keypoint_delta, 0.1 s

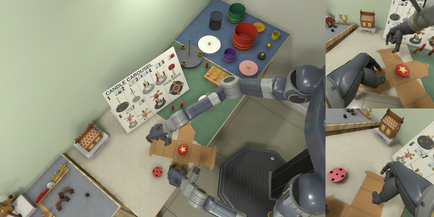R -94 1318 434, 2 96 -27, -97 9 24, 41, tips 15 8 118, 15 84 118, 6 43 74, -10 40 66, -21 39 59. L 7 1318 314, 15 77 62, 97 0 -24, 10, tips 15 -29 124, 15 -64 126, 6 -44 74, -10 -40 66, -21 -39 60. Base. Camera 1363, -5 90 43, 100 5 0

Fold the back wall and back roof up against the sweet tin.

R497503502486502502512499496t501510489i501490490m500500500r500501500l500500500 L502506509505499498496499500t500500500i500499500m499500500r500500500l500500500 B500500500
